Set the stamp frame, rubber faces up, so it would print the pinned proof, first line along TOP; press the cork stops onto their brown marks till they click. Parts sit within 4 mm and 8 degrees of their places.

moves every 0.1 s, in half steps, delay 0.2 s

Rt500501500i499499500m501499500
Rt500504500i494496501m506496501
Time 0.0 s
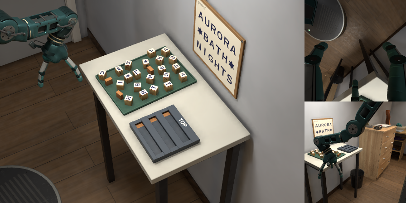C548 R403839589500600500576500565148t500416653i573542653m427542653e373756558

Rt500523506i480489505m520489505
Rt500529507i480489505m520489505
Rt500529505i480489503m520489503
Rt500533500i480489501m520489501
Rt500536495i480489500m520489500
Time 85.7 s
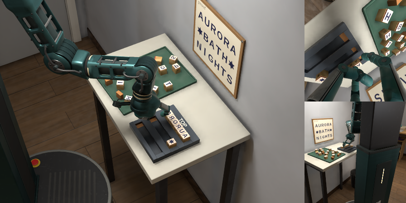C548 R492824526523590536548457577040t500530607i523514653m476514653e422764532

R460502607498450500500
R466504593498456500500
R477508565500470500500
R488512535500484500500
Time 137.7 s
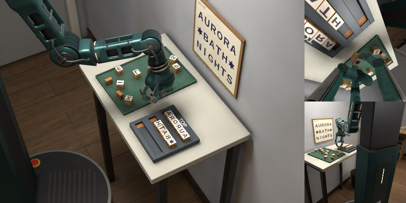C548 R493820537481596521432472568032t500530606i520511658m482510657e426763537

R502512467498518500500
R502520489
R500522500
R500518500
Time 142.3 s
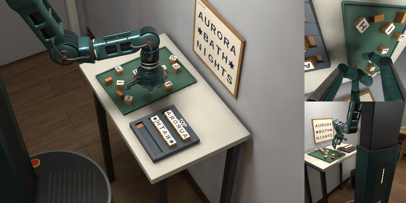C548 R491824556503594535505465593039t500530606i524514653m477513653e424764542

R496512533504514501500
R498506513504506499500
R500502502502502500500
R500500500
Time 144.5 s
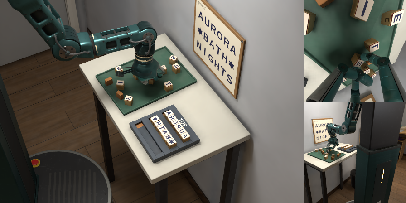C548 R489831571511592537527461588034t500530606i520512653m481511654e424763546

Ri489494498m512493497
Ri487493496
hold
hold
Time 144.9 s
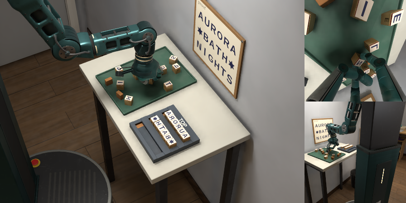C548 R489831571511592538527461588032t500530606i521512657m483510656e424763546

R500492500
R500480500
R500466500501500496500
R499458494503504493500
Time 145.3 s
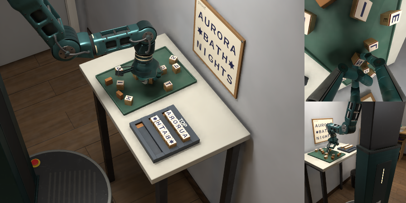C548 R489829571511592537527461588032t500530606i520512657m483510656e424764546

R496462474503520491500
R496472454505540491500
R494486430506562489500
R495498412508580488500
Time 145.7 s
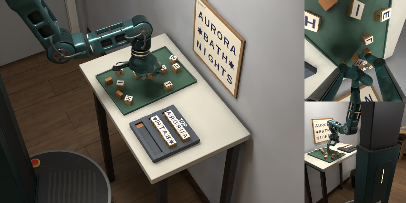C548 R489822567520591537534458584032t500530606i520512657m483510656e420765544

R495502403509588492500
R499502403508590497500
R502502404508592501500
R504502406508592501500
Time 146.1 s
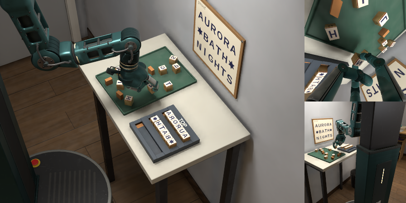C548 R488821548545587523571450549032t500529607i520512657m483510656e410767539

R506502406506590501500
R507502403507592503500
R510500405509592503500
R512498405509590503500
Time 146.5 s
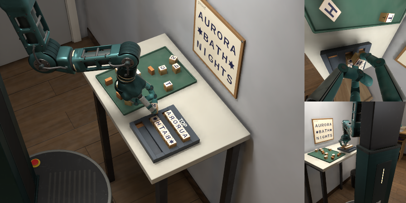C548 R490821526550586494586449490032t500530606i520512657m483510656e410767536

R516496404509588506500
R517496410510584510500
R514498429508566511500
R507502450506544511500
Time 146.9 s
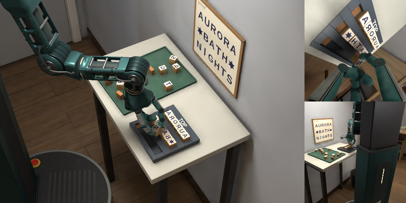C548 R492821505534589471561455435032t500529607i520512657m483510656e418765531

R504510475504522510500
R501518492503508506500
R500520500
R500518500500500502500
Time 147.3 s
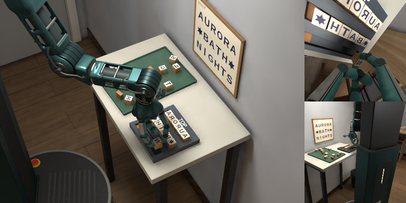C548 R493823496518593468543463418032t500530606i520512657m483510656e429761525

R500512500
hold
hold
hold
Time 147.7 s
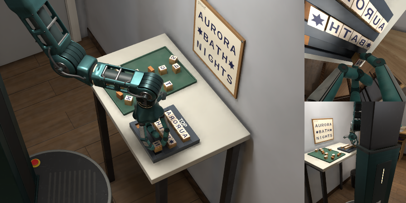C548 R493826496517593468543463418032t500529607i520512657m483510656e430761524

R498502500496496499500
R498506500494492499500
R500510500
R502510498
R501510496
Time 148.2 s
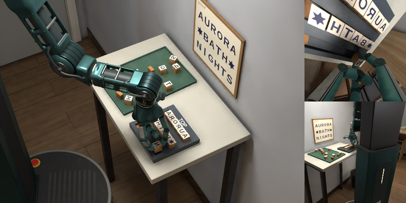C548 R493826496519592466546461420032t500530606i520512657m483510656e429761525

R502510498
R504506497
R502504498
hold
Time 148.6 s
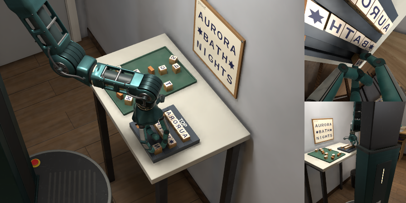C548 R493829495519592466546461420032t500530606i520512657m483510656e430761525

R500502500
hold
hold
hold
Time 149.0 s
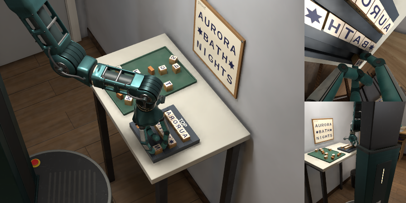C548 R493829495519592466546461420032t500529607i520512657m482510656e430761525

Ri508505498m494504500
Rm491505500
Rm490506500
Ri508505498m494504500
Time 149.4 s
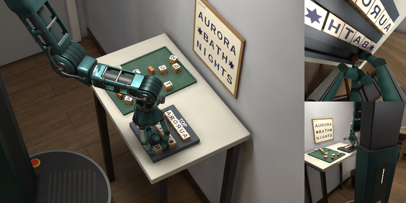C548 R493829495519592466546461420037t500530606i524514656m479512656e430761525

Ri499500497m500500498
Ri496498497m503498497
hold
Rm501499498
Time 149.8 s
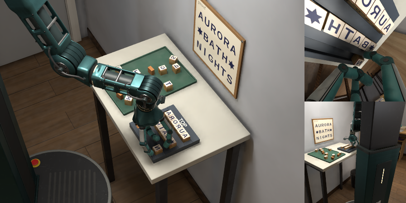C548 R493829495519592466546461420044t500529607i528516654m474515655e430761525

hold
hold
hold
R500492500
R500482502
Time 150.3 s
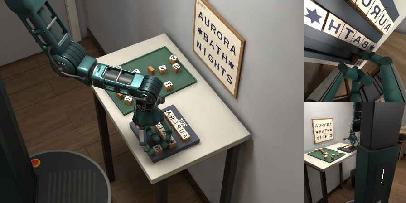C548 R493829495519592466546461420040t500529607i524514652m477513653e430761525

R496476511500502500500
R490476526500506500500
R479484554500512500500
R468492583500518500500
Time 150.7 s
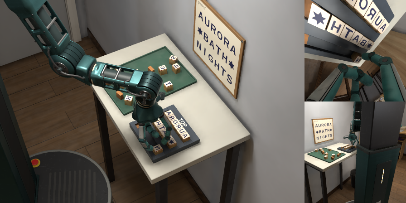C548 R492825497518592466545461419040t500530606i524514652m477513653e428762526

R459498603500522500500
R455500613500526500500
R454502618500528500500
R454502618500526500500
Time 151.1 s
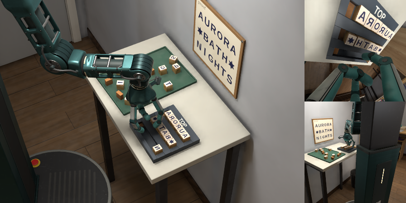C548 R484824518513592463531461414040t500529607i524514652m477514653e417766534

R455500615502526500500
R455500615502526500500
R453500616502526498500
R455502615502526498500
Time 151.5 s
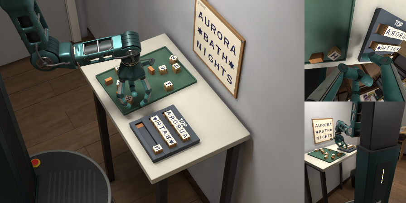C548 R475824540506592461516460410040t500530606i524514652m477513653e410767539

R460504607502526500500
R465506591502522500500
R476510561502514500500
R489512532502508500500
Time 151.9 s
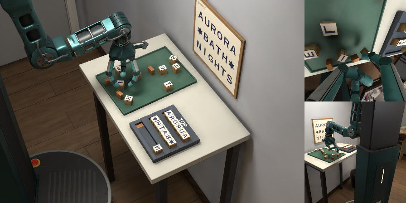C548 R464824566499592460497460408040t500530606i524514652m477513653e406768542

R498508511
R500502502
hold
hold
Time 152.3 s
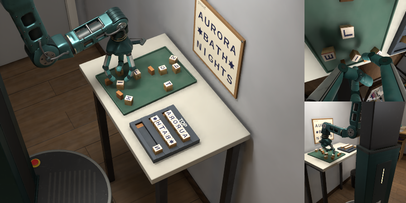C548 R462826570497592461493461408040t500530606i524514652m477514653e406768543

R500510500
R500520500500500502500
R500522500
R502518500
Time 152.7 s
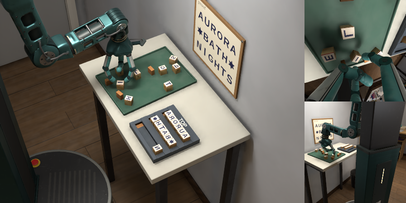C548 R462827570497592461493461408040t500530606i524514652m477514653e406768543

R500512500
R500508500
hold
hold
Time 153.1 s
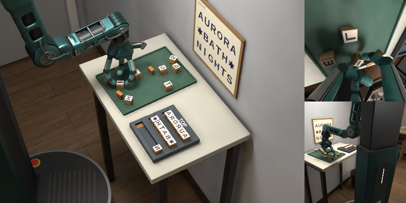C548 R463831570497592461493461408040t500529607i524514652m477514653e407768543

hold
Ri492495502m509495501
hold
Ri491495501m509495500
Ri489493498m512493497
Ri487492496m513492496
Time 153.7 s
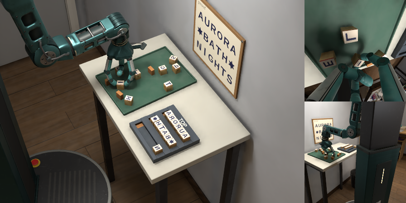C548 R463831570497592461494461408034t500530606i521512654m481511654e407768543

hold
hold
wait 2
R500492500
R500478500
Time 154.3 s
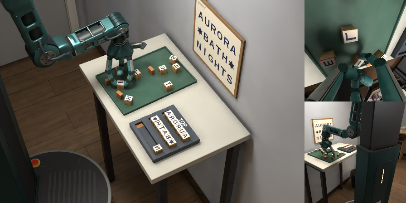C548 R463831570497592461493461408032t500530606i519511656m482510656e407768543

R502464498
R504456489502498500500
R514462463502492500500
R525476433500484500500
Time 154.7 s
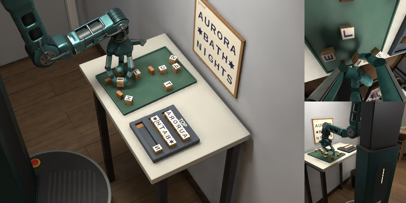C548 R463824569497592462494462408032t500530606i520511656m482510656e406768543

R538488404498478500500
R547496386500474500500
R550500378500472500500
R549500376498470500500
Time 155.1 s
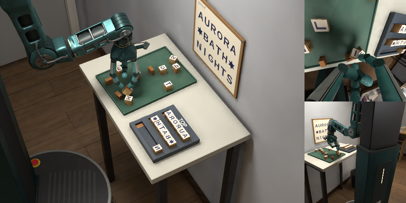C548 R469821554502593462506462408020t500530606i512507653m490506653e406768541

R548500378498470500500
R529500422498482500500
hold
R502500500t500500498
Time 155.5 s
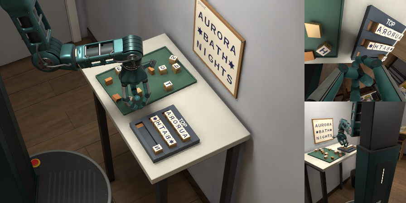C548 R480821527510593464525463411015t500529607i508505652m493504652e413767537

hold
R500500500500500500500i504502501m496502501
R500500500i508505499m492505499
hold
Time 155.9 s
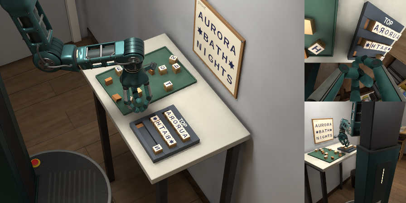C548 R480821527510593463525462411015t500529605i508505652m493504652e413767537

Rt500500501i509505500m491505500
Ri510506502m489507502
Rt500500502
Ri505503501
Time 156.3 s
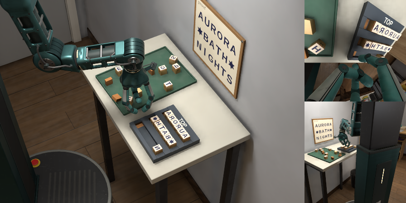C548 R480821527510593464525462411028t500530605i517510651m484509651e413767537

hold
hold
hold
hold
hold
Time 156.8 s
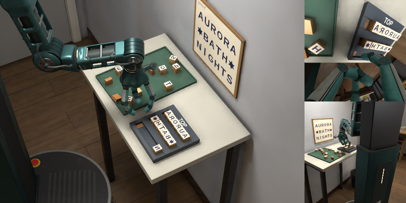C548 R480821527510593464525462411039t500530607i523513653m477513653e413767537

R502500500495494495500
R504500501490484490500
R511502504479466485500
R519506507469446485500
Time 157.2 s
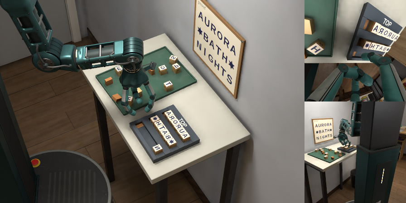C548 R480821527514591462527460413039t500530607i523513653m477513653e412767537

R524506512459432487500
R523506518454426492500
R523500526454422502500
R520496531453422512500
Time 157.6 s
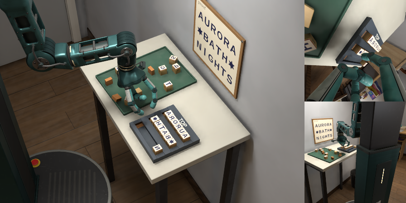C548 R486821529541578452553437443039t500530607i523513653m477513653e407768538

R516492536454422518500
R511490541454424524500
R503490542452424529500
R497490543451426531500
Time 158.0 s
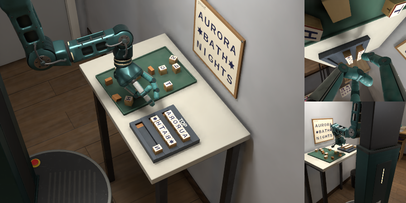C548 R490820537562567459576437514039t500530607i523513653m477513653e406768541

R491488542449428535500
R487488541446430538500
R482490536444434538500
R479492532442436541500
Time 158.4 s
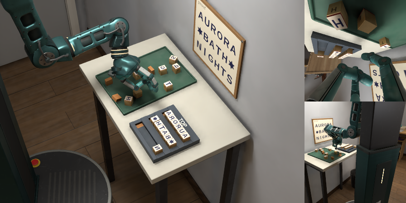C548 R489817546565569468567467566039t500530607i523513653m477513653e406768542

R477494528439440543500
R474496527435444544500
R476500523432446551500
R479506520428450555500
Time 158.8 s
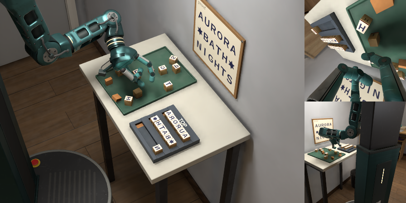C548 R483816553557574463524528593039t500530607i523513653m477513653e407767546

R483518519430456555500
R485528517436462550500
R490530512456474538500
R495526507476486523500
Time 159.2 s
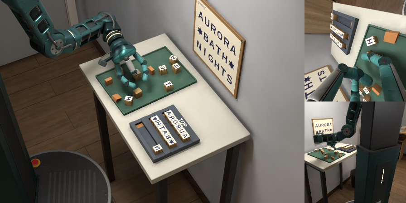C548 R479818556545571445481568571039t500529607i523513653m477513653e410766552

R498514502490494510500
hold
hold
hold
